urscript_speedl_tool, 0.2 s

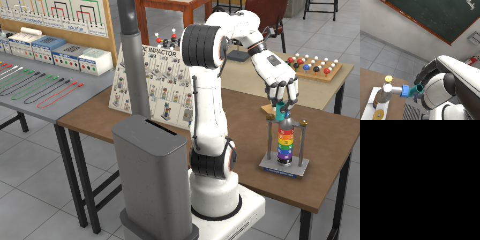R 286 754 1304, 4 100 1, 64 -1 -77, 20, tips 20 44 176, 34 85 178, 9 86 178, -15 61 79, -31 60 72. Base. Camera 1083, -4 52 85, 100 7 0

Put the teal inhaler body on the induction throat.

speedl(in_tool([0.008, -0.002, 0.003, 0.00, 0.00, 0.00]), a=5)
rq_move(245)
set_thumb([0.007, 0.000, 0.000])
set_index([0.000, 0.000, 0.000])
set_middle([0.000, 0.000, 0.000])
set_ring([0.000, 0.000, 0.000])
set_little([0.000, 0.000, 0.000])
set_base([0.000, 0.000, 0.00])
